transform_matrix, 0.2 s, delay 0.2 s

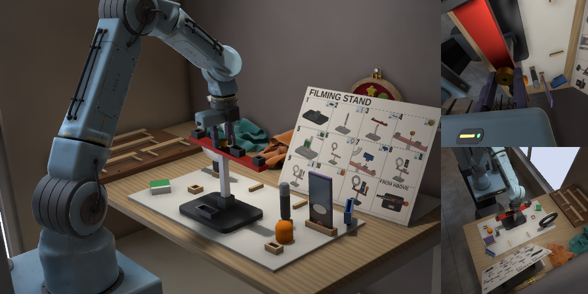R 553 119 208, 0 -1 -100, 100 -9 0, 29. Base. Camera -407 -1090 738, 58 74 -33, 77 -63 -7
matrix: 0.087 0.996 -0.002 0.553 0.996 -0.087 -0.007 0.119 -0.008 -0.001 -1.000 0.208; gripper: 0.029
base: 0.000 0.000 0.000

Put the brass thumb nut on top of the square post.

matrix: 0.846 0.534 -0.008 0.545 0.534 -0.846 -0.002 0.109 -0.008 -0.002 -1.000 0.207; gripper: 0.000
